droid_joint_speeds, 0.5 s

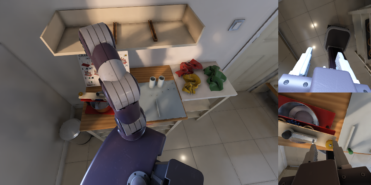R joints 37 13 38 103 1 29 3, 317 -382 234, -3 4 -100, -66 -75 -1, 40. L joints 17 -16 40 128 0 27 -17, 260 249 293, 0 0 -100, 0 -100 0, 60. Torso joints 835. Base. Head -67 58. Camera -32 -64 896, 21 -48 -85, -92 -40 0

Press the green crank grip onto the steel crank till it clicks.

[0.31, -0.18, 0.08, 0.25, 0.00, -0.06, 0.07, 0.57, 0.00, 0.00, 0.00, 0.00, 0.00, 0.00, 0.00, 0.36, 0.000, 0.000, 0.000, 0.000, 0.00, 0.00]
